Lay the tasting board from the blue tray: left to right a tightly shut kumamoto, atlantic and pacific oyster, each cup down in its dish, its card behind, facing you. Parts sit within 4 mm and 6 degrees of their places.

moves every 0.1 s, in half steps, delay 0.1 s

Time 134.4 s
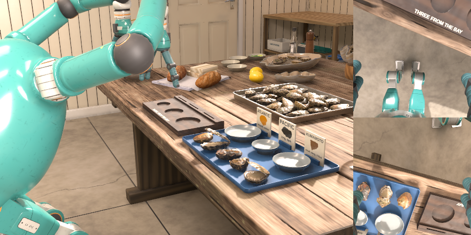C518 R489573569500600500434500575126t500425646i512574647m488574647e478541500 L455571650500600500567500426126t500575645i512426647m488426647e395524694

hold
R500494500 L500494500
R498480500e506496503 L500480500e507504504
R498464500500500498500e509486504 L498462498500500498500e511498504
R500450500e506470503 L498450498e508484500
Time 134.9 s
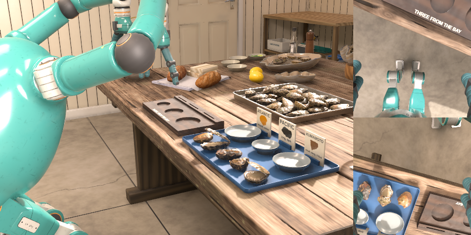C518 R489568569501600500434500575126t500425646i512574647m488574647e479540501 L454566650501600500567500426126t500575645i512426647m488426647e397524694

R500450500e503464505 L498450500e505476495
R498458500500500500500e502466502 L500458500502500500500e503476494
R500458500e498462500 L500460500e503472494
R500460498e494456497 L500462500e499470496
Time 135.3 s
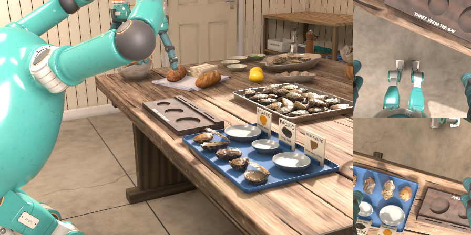C518 R489558568501600501434500575126t500425646i512574647m488574647e480531501 L454555650501600501567500426126t500575645i512426647m488426647e397518693

R500462500e493452496 L500460500e499470494
R502468502e493454496 L502468500e499476494
R502478502500500502500e493458495 L502480502498500502500e498484498
R502494500e497474495 L502498502e500498500
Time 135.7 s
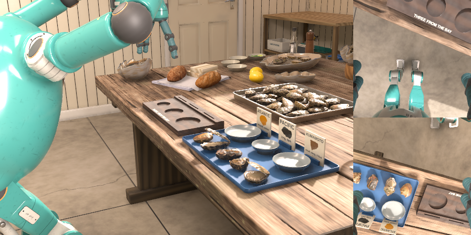C518 R489551569500600500434500575126t500425646i512574647m488574647e478521501 L454548650501600501567500426126t500575645i512426647m488426647e397513692

R502502502e500492498 L502504500
hold
hold
hold
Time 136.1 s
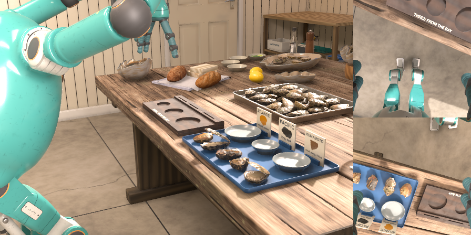C518 R489551569500600500434500575126t500425646i512574647m488574647e478520500 L455549650500600500567500426126t500575645i512426647m488426647e397513692

B501500500
B509497500
B522491501
B536486502
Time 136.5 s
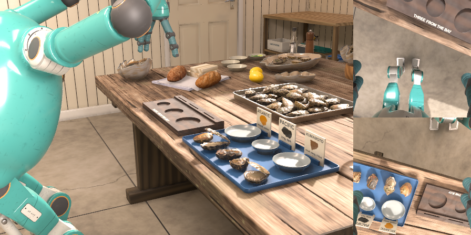C518 R492550570501600501434500575126t500425646i512574647m488574647e482520502 L457548651501600501567500426126t500575645i512426647m488426647e401513694

B547482502
L507504504 B552480502
R502500500 B552480502
B546482502
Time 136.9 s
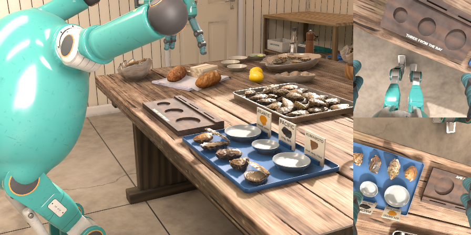C518 R513551579500600500433500574126t500425646i512574647m488574647e499520508 L477549660501600500567500426126t500575645i512426647m488426647e417513700

B538486502
B525490501
B510496501
hold
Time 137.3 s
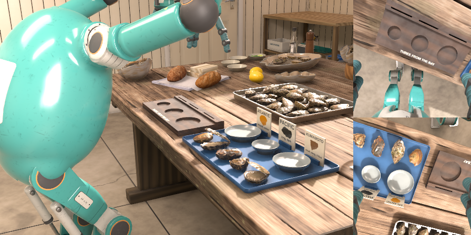C518 R528552585500600500433500574126t500425646i512574647m488574647e517520516 L493550666500600500568500426126t500575645i512426647m488426647e434513707

hold
hold
hold
hold
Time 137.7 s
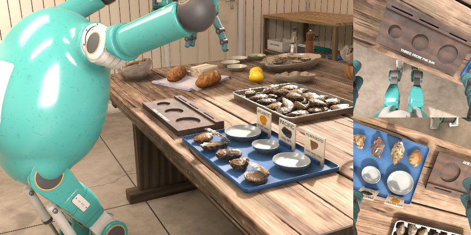C518 R527551584500600500433500574126t500425646i512574647m488574647e516520516 L491549665501600500568500426126t500575645i512426647m488426647e433513707

hold
hold
R509500494t500507500i500493500m500493500 L481500513e478492516
R523506486t500512500i500488500m500488500 L460500527e455478532
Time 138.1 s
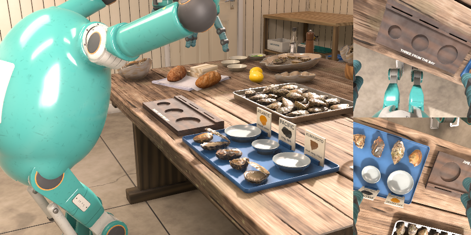C518 R527551584500600500433500574126t500427646i512572647m488572647e516521516 L489549666500600500568500426126t500575645i512426647m488426647e431512708

R532530480500502500500t500511500i500489500m500489500 L441500539e431466541
R541556476500504500500t500509499i500490499m500490499 L430498545e424472544
R547574468500506500500t500507500i500491500m500491500 L425502550
R551574469500506498500t500506500i500496500m500496500 L427496551
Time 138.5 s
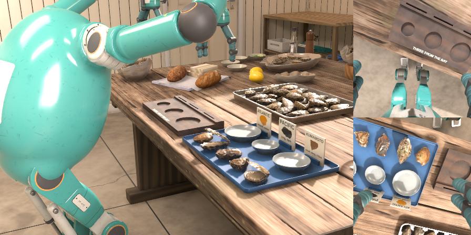C518 R536561579500600501435499576100t500440646i512557647m488557647e515528511 L475549676501600500568499427126t500575645i512426647m488426647e415508718

R549580469500508500500i500500499m500500499 L424502552
R549578471500508500500t500504501i500492500m500492500 L425498550
R549578469500508498500t500498500i500497500m500497500 L425500549
R551578469500508498500t500501500i500497501m500497501 L425500549
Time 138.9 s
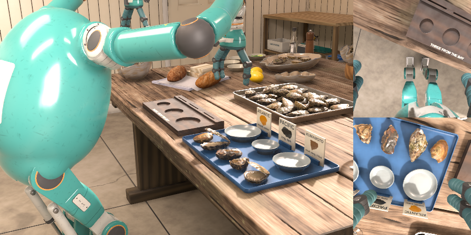C518 R547579572500600500439500579091t500444646i512552647m488552647e513536507 L458549686501600500568499427126t500575645i512426647m488426647e397510726

R551578469500508500500t500516499i500489500m500489500 L427500551e408506521
R551580469500508500500t500502499i500501500m500501500 L427500551e406502512
R549580469500508498500e500500500 L425500550e407508508
R549578471500506498500e503492505 L425498550
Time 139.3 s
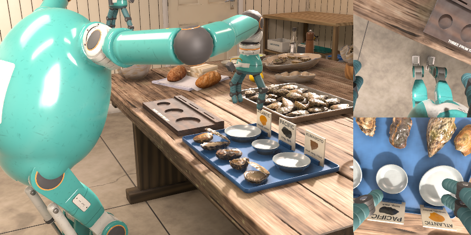C518 R558597565499600500444499583085t500449646i512550647m488550647e513538506 L441549697501600500568499427126t500575645i512426647m488426647e377512729

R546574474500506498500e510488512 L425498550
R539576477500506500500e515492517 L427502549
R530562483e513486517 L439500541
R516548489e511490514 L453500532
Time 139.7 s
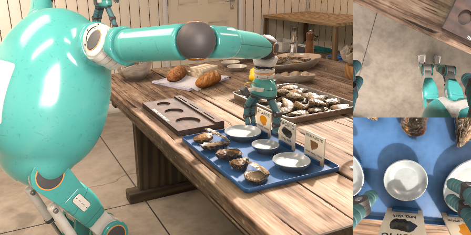C518 R567613560499600500447499585090t500446645i512553647m488553647e515535509 L426549707501600500568500427126t500575645i512426647m488426647e357514727

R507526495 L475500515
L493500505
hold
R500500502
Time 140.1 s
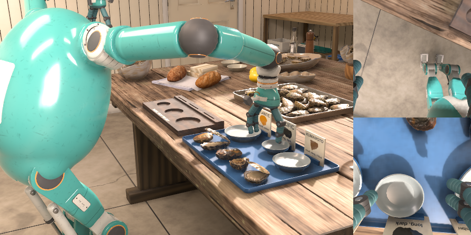C518 R568616559500600500447500585091t500445645i512553647m488553647e516535510 L422549709501600500568500426126t500575645i512426647m488426647e353515726

hold
hold
R502486498
R509476498
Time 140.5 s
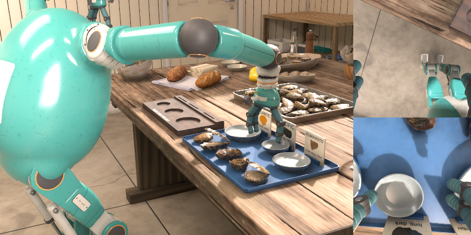C518 R568615559500600500447500585091t500445645i512553647m488553647e516535510 L422549709500600500568500426126t500575645i512426647m488426647e354515726

R524482492
R539494487e513492517
R533512490498502498500e514510513
R517524495e507522504
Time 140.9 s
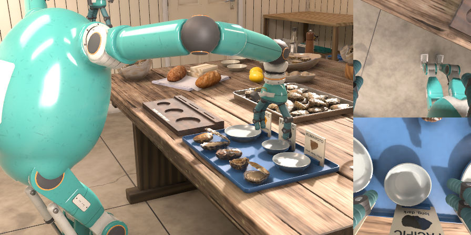C518 R574614557500600500447500585091t500445645i512553647m488553647e518534512 L422549709500600500568500426126t500575645i512426647m488426647e354515726

R507520497500500500500e504516501
Re502508500
hold
hold
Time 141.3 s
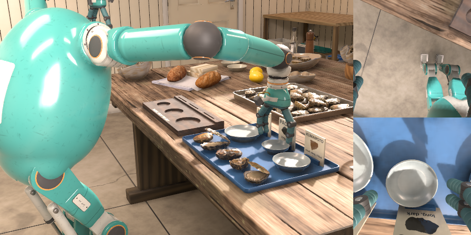C518 R575616557500600500447500585091t500445645i512553647m488553647e519537512 L422549709500600500568500426126t500575645i512426647m488426647e353515726

R500516500
R500532500500500502500
R500536500
R500532500498498502500t500504500i500496500m500496500
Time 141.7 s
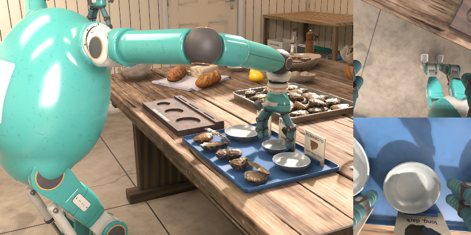C518 R575622557499600500447500585091t500445645i512553647m488553647e519542513 L422549709500600500568500426126t500575645i512426647m488426647e354515726

R500520500t500505500
R500508502500500500500i500496500m500496500
R500502500t500503500i500495500m500495500
Rt500502500
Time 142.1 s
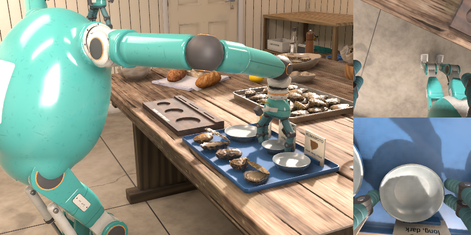C518 R575625557499600499447500585082t500450645i512549647m488549647e520545513 L422549709500600500568500426126t500575645i512426647m488426647e354515726

Rt500502500i500495500m500495500
Rt500503500i500495500m500495500
Rt500499500
Rt500503501i500498500m500498500
Rt500509500i500495500m500495500
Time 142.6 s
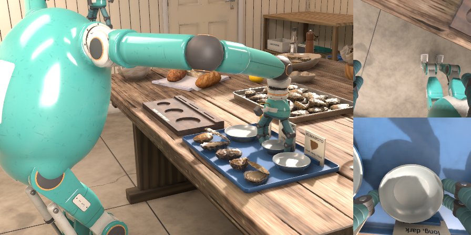C518 R575625557499600499447500585078t500450645i512544647m488545647e520544513 L422549709500600500568500426126t500575645i512426647m488426647e354515726

Rt500515500i500492500m500492500
R500496500t500514499i500491499m500491499
R498478502t500515499i500488499m500488499
R494458509
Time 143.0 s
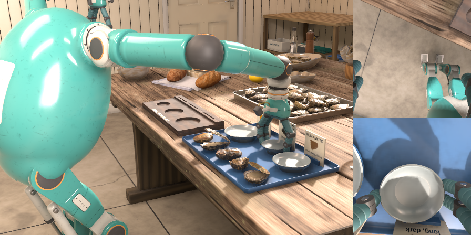C518 R575623557499600499447500585075t500453646i512544647m488545647e519543513 L423549709500600500568500426126t500575645i512426647m488426647e354515726

R479446533500496500500
R463448556500492500500
R449462574500490500500
R441478582500490500500
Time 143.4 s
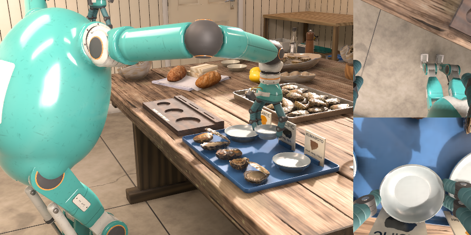C518 R569613565499600499444501583074t500453646i512544647m488544647e519536514 L422549709500600500568500426126t500575645i512426647m488426647e354515726

R440492588500488500500
R442498588500486500500
R440502588502486500500
R440502588502486502500
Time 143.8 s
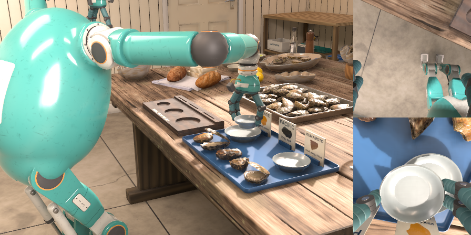C518 R554612587500600499435501576074t500453646i512544647m488544647e524546519 L422549709500600500568500426126t500575645i512426647m488426647e354515726

R440500588500484502500
R440500588500484500500
R440502590502484500500
R440502588502484500500
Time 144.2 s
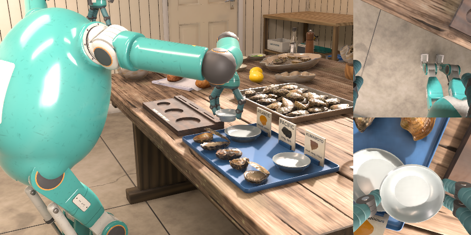C518 R540612607500600499426500568074t500453646i512544647m488544647e531559533 L422549709500600500568500426126t500575645i512426647m488426647e354515726

R440500590502484500500e523542588
R440500590500484500500e523524592
R440500590500482500500e520508596
R440500590502482500500e514506596
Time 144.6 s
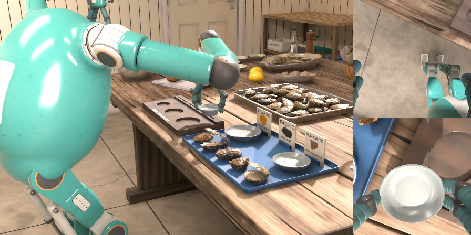C518 R526612626500600499418501558074t500453646i512544647m488544647e535565553 L422549709500600500568500426126t500575645i512426647m488426647e354515726

R440502590502484500500e509500600
R440502588502486500500e505494601
R440498588502486500500e494502603
R440500588500484500500e486506603
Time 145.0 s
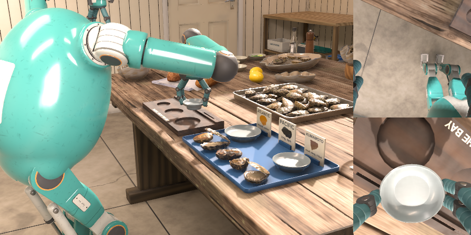C518 R513613646500600500412500548074t500453646i512544647m488544647e536566576 L422549709500600500568500426126t500575645i512426647m488426647e354515726

R440500590502484500500e484488603
R440502590502486502500e478486600
R440500588502488500500
R440500588502488500500
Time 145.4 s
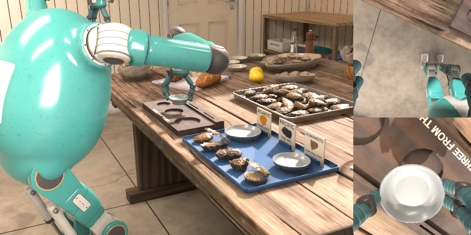C518 R499613665500600500407500538074t500453646i512544647m488544647e530564598 L422549709500600500568500426126t500575645i512426647m488426647e354515726

R440504588502488500500
R445508581502490500500
R460518559
R474524538
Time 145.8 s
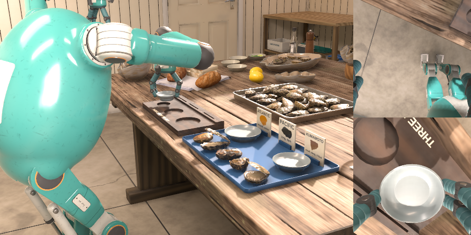C518 R487615682500600500405500531074t500453646i512544647m488544647e520564615 L422549709500600500568500426126t500575645i512426647m488426647e354515726

R488518518
R497506506
hold
hold
R500504502
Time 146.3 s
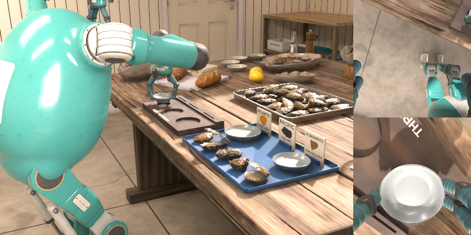C518 R486617684500600501405500531074t500453646i512544647m488544647e518566617 L422549709500600500568500426126t500575645i512426647m488426647e354515726

R497510504
R498516502
R500518500
R500516500
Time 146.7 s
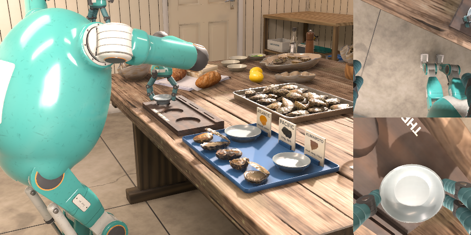C518 R485620685500600501405500531074t500453646i512544647m488544647e517567617 L422549709500600500568500426126t500575645i512426647m488426647e354515726

R500514500498500500500t500510500i500491500m500491500
R500508500t500504500i500497500m500497500
R500504500t500499500i500501500m500501500
Rt500498500i500502500m500502500
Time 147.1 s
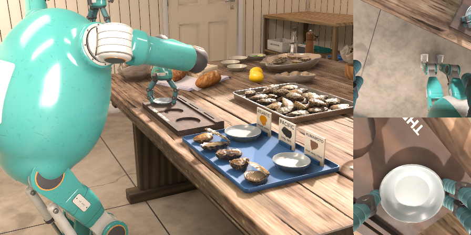C518 R486623685500600500405500531076t500452646i512545647m488545647e517568617 L422549709500600500568500427126t500575645i512426647m488426647e354515726

Rt500497500i500503500m500503500
Rt500496500i500504500m500504500
Rt500495500i500506500m500506500
Rt500497500
hold
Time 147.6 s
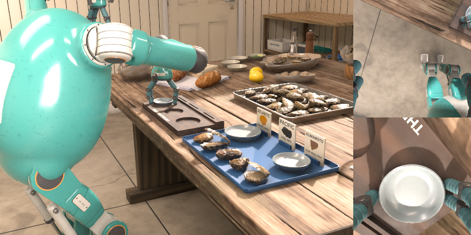C518 R486623685500600500405500531087t500447646i512550647m488551647e517568617 L422549709500600500568500426126t500575645i512426647m488426647e354515726

R500496500
R500478500
R503460494t500497500i500503500m500503500
R519456467t500489500i500511500m500511500
